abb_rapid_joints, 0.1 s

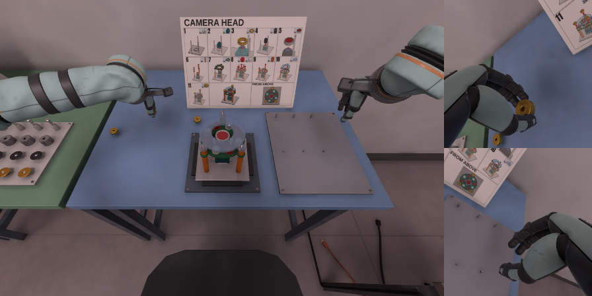R joints 124 90 -113 132 -136 82 -112, 448 -287 203, 0 0 -100, 94 -35 0, 23, tips 13 22 105, 20 57 105, 5 57 105. L joints 78 62 -71 107 79 -96 116, 556 217 107, 1 0 -100, -94 -34 -1, 19, tips 13 -23 104, 20 -54 105, 5 -55 105. Torso joints 251. Base. Head 0 48. Camera 131 0 509, 58 0 -82, 0 -100 0
T_ROB_R: MoveAbsJ [124.0,90.3,-113.1,132.4,-135.8,82.1,-112.1], vmax, fine, tool0;
T_ROB_R: g_MoveTo 22.8;
T_ROB_R: Set_thumb [12.6,21.7,104.8];
T_ROB_R: Set_index [19.9,57.0,105.4];
T_ROB_R: Set_middle [4.9,57.1,105.1];
T_ROB_L: MoveAbsJ [77.7,62.2,-70.7,107.5,78.7,-95.9,116.1], vmax, fine, tool0;
T_ROB_L: g_MoveTo 19.0;
T_ROB_L: Set_thumb [13.2,-23.2,104.4];
T_ROB_L: Set_index [20.1,-54.2,104.9];
T_ROB_L: Set_middle [5.0,-55.2,105.2];
Set_torso [251.2];
Set_base [0.0,0.0,0.0];
Set_head [-0.1,48.0];

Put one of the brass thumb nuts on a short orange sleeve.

T_ROB_R: MoveAbsJ [124.3,90.6,-113.0,132.5,-135.6,82.3,-112.4], vmax, fine, tool0;
T_ROB_R: Set_thumb [12.6,21.8,104.8];
T_ROB_R: Set_index [20.0,57.7,105.5];
T_ROB_R: Set_middle [4.9,57.9,105.0];
T_ROB_L: MoveAbsJ [86.3,57.6,-72.9,107.7,88.7,-106.3,127.0], vmax, fine, tool0;
T_ROB_L: g_MoveTo 4.0;
T_ROB_L: Set_thumb [14.1,-33.7,101.4];
T_ROB_L: Set_index [19.4,-49.4,103.3];
T_ROB_L: Set_middle [4.7,-49.3,103.1];
Set_torso [249.9];
